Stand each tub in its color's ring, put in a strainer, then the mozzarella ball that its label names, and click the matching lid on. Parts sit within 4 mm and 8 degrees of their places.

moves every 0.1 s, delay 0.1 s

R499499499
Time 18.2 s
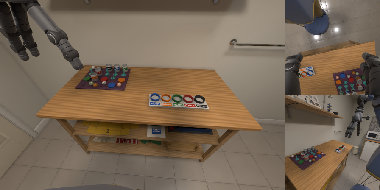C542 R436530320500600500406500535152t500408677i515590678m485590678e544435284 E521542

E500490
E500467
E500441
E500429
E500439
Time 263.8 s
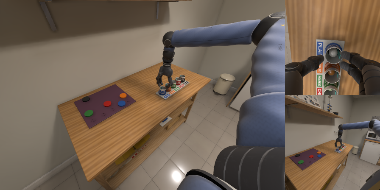C540 R541632436499600501433498574048t500464677i515534679m485535678e623520368 E476540

hold
hold
R499497498
R499492498
R500488499
R500490499
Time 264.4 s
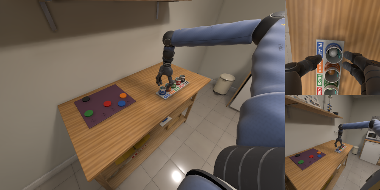C540 R541630436499600501433498574055t500460677i515538678m485539678e623520367 E476540

hold
hold
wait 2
Rt500496500i500504500m500504500
Rt500495500i500505500m500505500
hold
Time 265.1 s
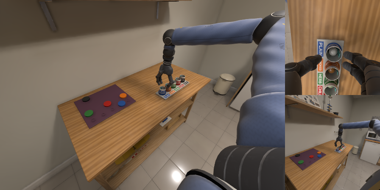C540 R541629436499600501433498574057t500459677i515539678m485539678e623520367 E476540

hold
R499499499500501500500e498499501
R497503498499505499500e494500504
R494507498499509499500
R495512498499507499500
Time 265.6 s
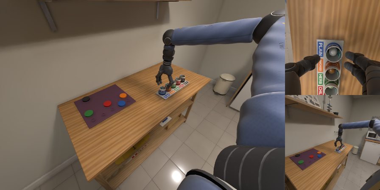C540 R541630436499600501435499576065t500456677i515543678m485543678e622519368 E476540

R498515499
R500516498
R500513498
R500506498
hold
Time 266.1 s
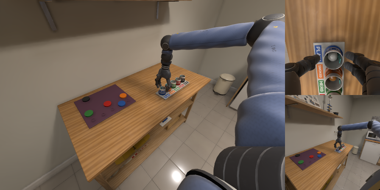C540 R540638436500600500440500580065t500456677i515543678m485543678e621523370 E476540

R499499499
hold
hold
hold
Rt500509500i500491500m500492500
Rt500503499i500498499m500498500
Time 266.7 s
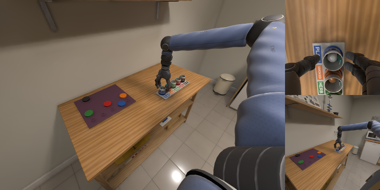C540 R540638436500600500440500580065t500456677i515543678m485543678e621523370 E476540

Rt500509498i500493498m500493499
Rt500505500i500495500m500495500
hold
Rt500503501i500496501m500496501
Rt500504499i500498499m500497499
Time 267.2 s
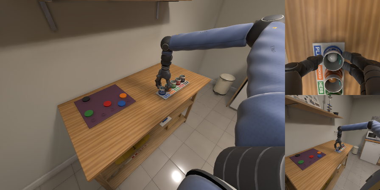C540 R540638436500600500440500580047t500465676i515534678m485535678e621523370 E476540

Rt500509497i500494498m500494498
Rt500511497i500493498m500492498
Rt500508498i500494499m500493499
Rt500509498i500493499m500492499
Rt500508499
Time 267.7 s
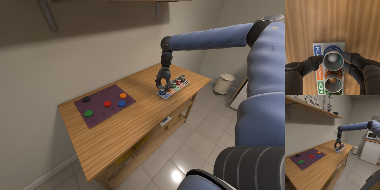C540 R540638436500600500440500580043t500467676i515533677m485534678e621523370 E476540

Ri500494499m500493499
Rt500507499
R500498498500497500500t500506498i500496499m500495499
R500498499500493500500t500505498m500496499e499497500
R500498499500489500500t500504499i500497500
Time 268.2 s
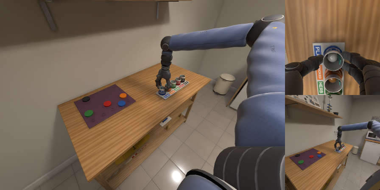C540 R540638436500600500439500579043t500467677i515532678m485534678e621523370 E476540

R499497499500488500500
R499498498500490500500t500505499i500497499
hold
R500498499t500506499i500496499m500495499
hold
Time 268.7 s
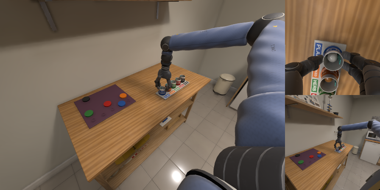C540 R540638436500600500426500568044t500466676i515532678m485534678e620522370 E476540

hold
Rt500503500i500498500m500498500
Rt500500499i500499500m500499500
Rt500498500i500501500m500501500
Rt500497500i500503500m500503500
Rt500496500i500505500m500504500
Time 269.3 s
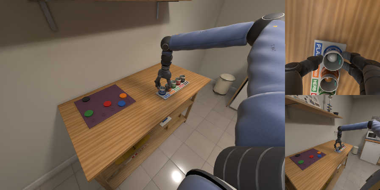C540 R540638436500600500427500568047t500464677i515533678m485535678e620522370 E476540

Rt500493500i500507500m500507500
Ri500506500m500505500
hold
hold
hold
R499496498
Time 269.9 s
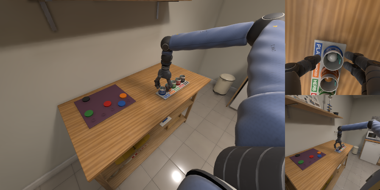C540 R540638436500600500427500568061t500457677i515541678m485541678e620522370 E476540

R499493498
R500487499
R500482499
R499479499
R499482498
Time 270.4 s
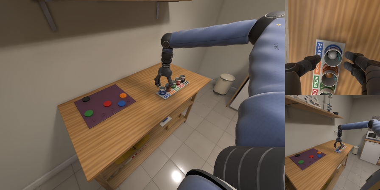C540 R540633436500600500427500568061t500457677i515541678m485541678e621520369 E476540

R499488499
R499494499
R499497499
hold
hold
R493493498t500498500i500502500m500502500e496495501
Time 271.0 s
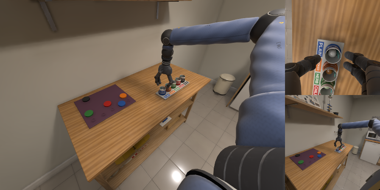C540 R540629436500600500427500568061t500457677i515541678m485541678e621519369 E476540

R484488497
R470489496
R460496495500499500500
R453501495501498500500e468496516
R451504494e465498517
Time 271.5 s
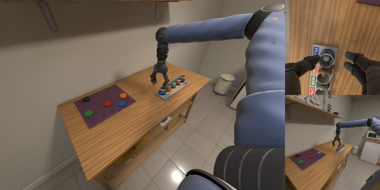C540 R529626435500600500426500568064t500456677i515542678m485543678e613516372 E476540

R449505493e464500517
R450507494500499501500e462502517
R450507494e461502516
R451507494500499501500e462505515
R450506494501498501500e462504513
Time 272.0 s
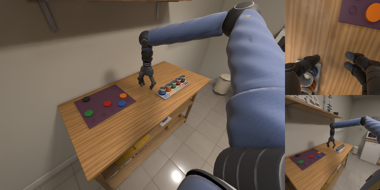C540 R503630432500600500425500566064t500456677i515543678m485543678e594514381 E476540

R450507493
R451506493
R451507494500499501500
R452508494e459507509
R452510494501498501500e457507508
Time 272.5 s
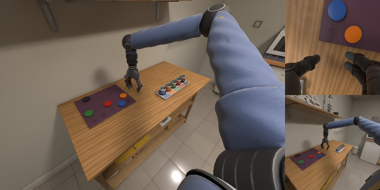C540 R478634430500600500424500564064t500456677i515543678m485543678e573516387 E476540

R455511494e460509507
R463513495e467512506
R476514496
R487512498
R495506498
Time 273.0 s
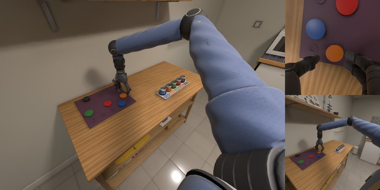C540 R457642427499600501422499563064t500456677i515543678m485543678e553520390 E476540

hold
hold
hold
R500504499
R501509499
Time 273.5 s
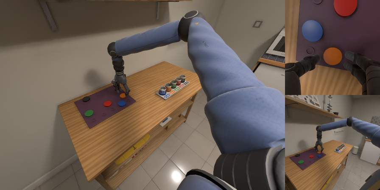C540 R456643427499600501422499563064t500456677i515543678m485543678e553521390 E476540

R501510499
R500508499
R499507498
R499505498
R499502499
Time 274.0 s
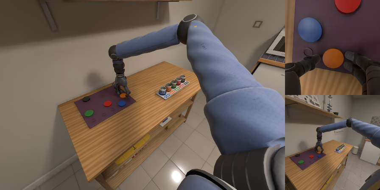C540 R456649427499600501422499563064t500456677i515543678m485543678e553524391 E476540

R500501499
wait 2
R500500499t500508500i500492500m500492500
R500499499t500512500i500488500m500488500
Rt500504500i500498500m500498500
Rt500503500i500499500m500498500
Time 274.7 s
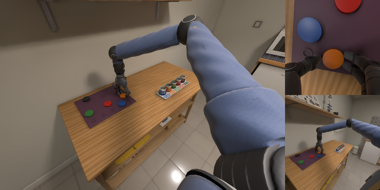C540 R456649428499600501422499563052t500462677i515536678m485536678e553525391 E476540

Rt500502499
Rt500503499i500497499m500496499
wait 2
R500498499
R500497499
R499496498
R499494498
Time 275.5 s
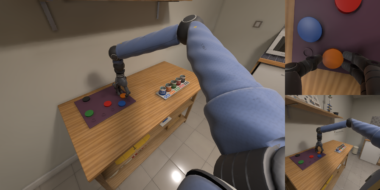C540 R456648427499600501422499563052t500462676i515536678m485536678e553524391 E476540

R499491499
R500488499e497495499
R500482499e499491498
R499479498e501489497
R499484499e499496499
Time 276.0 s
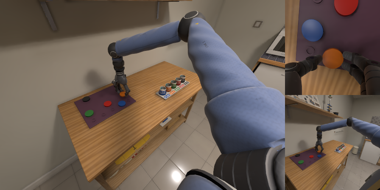C540 R456642427499600501422498563052t500462676i515536678m485536678e554520390 E476540

Re498501500
R500499499
hold
hold
hold
R505491500500494500500
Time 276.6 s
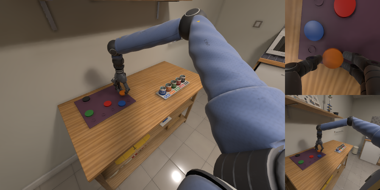C540 R456640427499600501422499563052t500462676i515536678m485536678e554519390 E476540

R512485501500488500500
R523482503500478500500
R533484505499469500500e524485494
R540486507499463500500e529483492
R542489507500461500500e529486492
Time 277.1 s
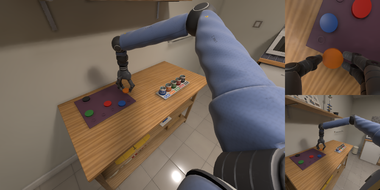C540 R466635429499600500407498537052t500462676i515536677m485536678e562513388 E476540

R543491507500460500500e529487491
R544492507500461499500e528488491
R544492507500460499500e527489490
R544492507499460499500e526490490
R544492507499460499500e524489489
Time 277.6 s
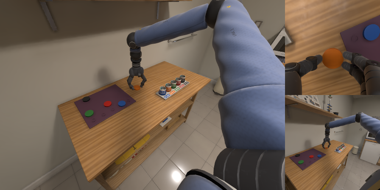C540 R488631433498600500406498467052t500462676i515536677m485536678e578505382 E476540

R544492507500460500500e523488489
R544493507500459500500e523489488
R543492508500460499500e520490489
R543492508500460499500e519491489
R543492507500461499500e518489488
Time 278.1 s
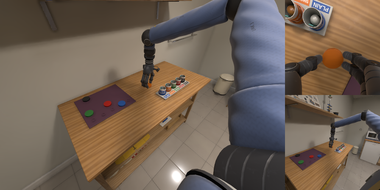C540 R514627438499600499459498409052t500462676i515536677m485536678e594497374 E476540

R544493507500460499500e519492488
R544492507500460500500e522499490
R544493507499460500500e526508492
R544496506500460499500e528515494
R539499506500463499500e529523497
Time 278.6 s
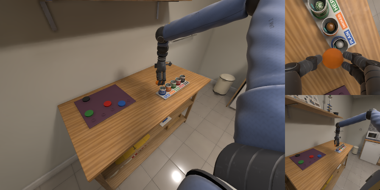C540 R535625442500600498523498403052t500462676i515536677m485536678e604496369 E476540

R534502505500468499500e529530499
R524506503500478499500e522531502
R513509500500488499500e513526503
R504505499500494499500
hold
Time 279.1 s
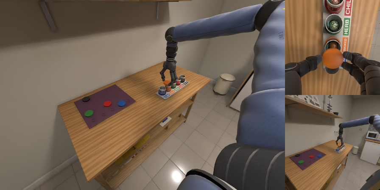C540 R550628445501600499566498425052t500462676i515536677m485536678e618509367 E476540

R499497499
hold
hold
hold
R504501504e503512503
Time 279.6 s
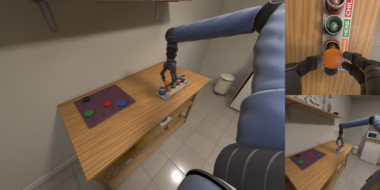C540 R550628445501600499567498426052t500462676i515536677m485536678e617509367 E476540

R508504508e505520505
R508506508
R505505505
R502504501
R500504498
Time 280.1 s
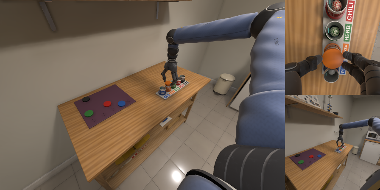C540 R553631449501600499567498426052t500462676i515536677m485536678e618514368 E476540

R499504498
R499503499
R500503499
R500503498
hold
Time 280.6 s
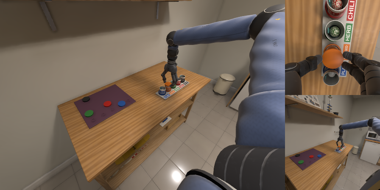C540 R554634449501600499567498426052t500462676i515536677m485536678e618516369 E476540

R499499499
R499498499
hold
Ri500499500m500498500
Rt500501500m500499500
Rt500499500i500501500m500501500
Rt500498500i500502500m500502500
Rt500496500i500504500m500504500
Rt500495500i500505500m500505500
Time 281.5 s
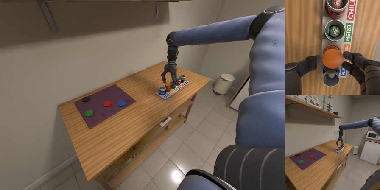C540 R553634449501600499567498426055t500460676i515538678m485538678e619516369 E476540

hold
Rm500503500
R499497499i500502500
R499492499
R498487498
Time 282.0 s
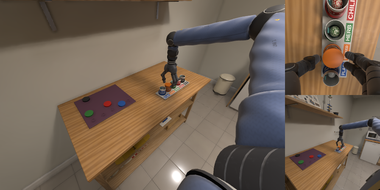C540 R553633449501600499567498426064t500456676i515542678m485543678e619516369 E476540

R489482494
R478481488
R464487483500500500500
R455495479e481495509
R450502477e477496511
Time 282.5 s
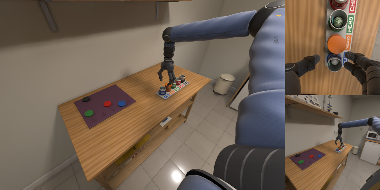C540 R543627444501600499567499426064t500456676i515543678m485543678e616513369 E476540

R450503477e476499512
R450505476e475501513
R451505477e474501513
R450505477500500501500e473501513
R450505476e471502513
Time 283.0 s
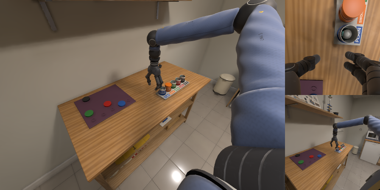C540 R514630431502600499567498426064t500456676i515543678m485543678e600510377 E476540

R450504477e469501512
R451505477
R451505476
R450505476
R451505477e463504511
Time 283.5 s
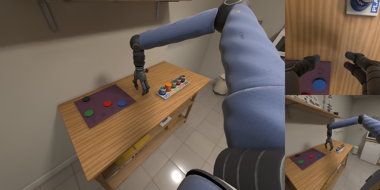C540 R491633420502600499567498426064t500456676i515543678m485543678e586510382 E476540

R450505476e460503510
R450506476e460504509
R452508477e461507508
R457510480e463509507
R463512482e468510506
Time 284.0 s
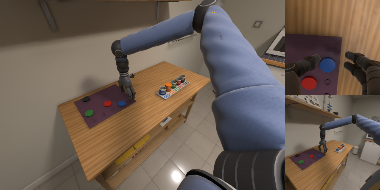C540 R466637409502600499567498426064t500456676i515543678m485543678e565511387 E476540

R475513488
R486512493
R495507497
R499501498
hold
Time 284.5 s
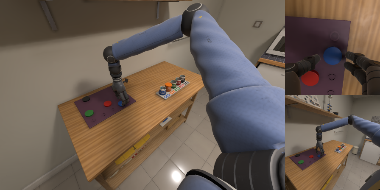C540 R456643404501600499567498426064t500456676i515543678m485543678e554515389 E476540

hold
R499503499
R499508499
R499511499
R499510499
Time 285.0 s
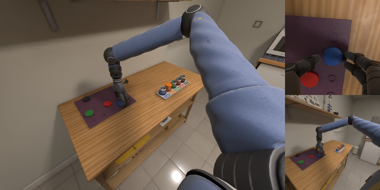C540 R456646405501600499567498426064t500456676i515543678m485543678e554516389 E476540

R500508499
R500505499
hold
hold
Rt500504500i500496500m500496500
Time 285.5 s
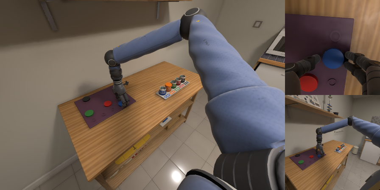C540 R456649405501600499567499426064t500456676i515543678m485543678e553519390 E476540

R500499498t500512500i500489500m500488500
R500499498i500488500
Rt500502500i500498500m500498500
Rt500501500
Rm500500499
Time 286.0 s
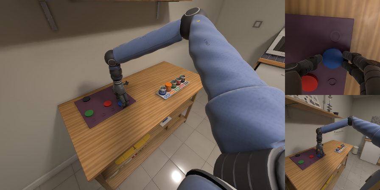C540 R456649405501600499567499426052t500462677i515536678m485537678e554518390 E476540

Rt500504500i500497500m500497500
Rm500496500
R500499499
R500498499m500497499
R500496499t500503499
R499494498
R499491498
R499488498
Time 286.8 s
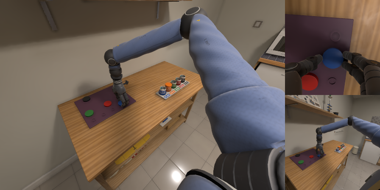C540 R456647404501600499567498426051t500462677i515536678m485536678e554518390 E476540

R500483499
R500480499
R500484499
hold
hold
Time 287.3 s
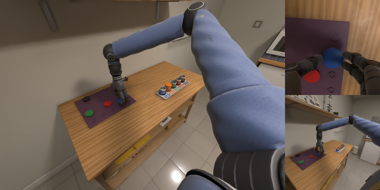C540 R457640405501600499567498426051t500462677i515536678m485536678e555514389 E476540

hold
hold
R504491500e504494498
R511484503
R524481508
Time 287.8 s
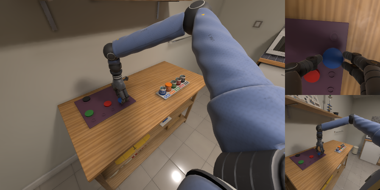C540 R458638405501600499567498426051t500462677i515536678m485536678e555513388 E476540

R536484511
R543487514
R546489515e539497493
R547490516e539495491
R546490515
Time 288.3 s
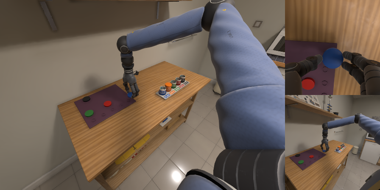C540 R478631412500600499567499426051t500462676i515536678m485536678e573509385 E476540

R546491515
R546491516
R547491516
R546491515e533500488
R546491515e531500488
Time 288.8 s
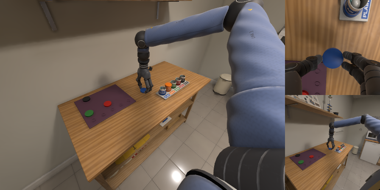C540 R502628421500600499567499426051t500462676i515536678m485536678e594509379 E476540

R545491515e530502488
R547492516e530504488
R546494516e528505488
R542497514e524507490
R537501512e519508492
